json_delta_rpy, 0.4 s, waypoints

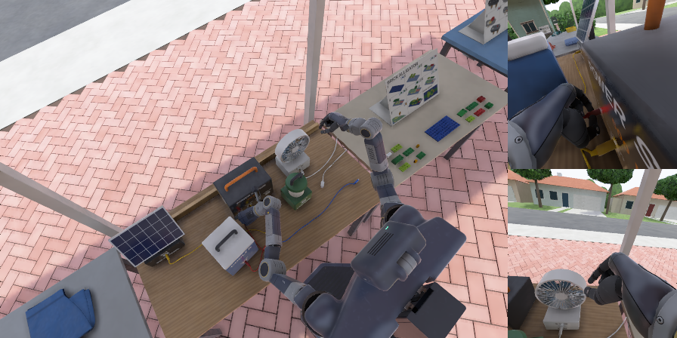R 580 -367 369, 43 40 -80, 87 -43 25, 0, tips 15 35 125, 16 58 125, 6 43 74, -10 40 66, -22 39 60. L 661 134 34, 45 6 -89, -15 -98 -14, 0, tips 18 -36 106, 19 -56 107, 6 -45 64, -10 -42 57, -22 -41 52. Base. Camera 122 294 1426, 43 -25 -87, -67 -74 -13

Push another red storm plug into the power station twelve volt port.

{"right": {"position": {"x": 0.5, "y": 0.0, "z": -0.2}, "rotation": {"roll": -0.1, "pitch": 0.0, "yaw": 0.0}, "thumb": {"thumb_x": -0.1, "thumb_y": 0.2, "thumb_z": 0.0}, "index": {"index_x": -0.1, "index_y": 0.0, "index_z": -0.2}, "middle": {"middle_x": 0.0, "middle_y": 0.0, "middle_z": 0.1}, "ring": {"ring_x": 0.0, "ring_y": 0.1, "ring_z": -0.1}, "little": {"little_x": 0.1, "little_y": -0.1, "little_z": 0.0}}, "left": {"position": {"x": 6.5, "y": -1.2, "z": 0.2}, "rotation": {"roll": 0.0, "pitch": -0.1, "yaw": -0.1}, "thumb": {"thumb_x": 3.1, "thumb_y": -21.9, "thumb_z": -15.1}, "index": {"index_x": 5.0, "index_y": 20.3, "index_z": -15.0}, "middle": {"middle_x": 0.0, "middle_y": 0.0, "middle_z": -1.0}, "ring": {"ring_x": -0.2, "ring_y": -0.2, "ring_z": -0.6}, "little": {"little_x": 0.2, "little_y": -0.5, "little_z": -1.1}}, "base": {"forward": -0.1, "left": 0.0, "turn_left": 0.0}}
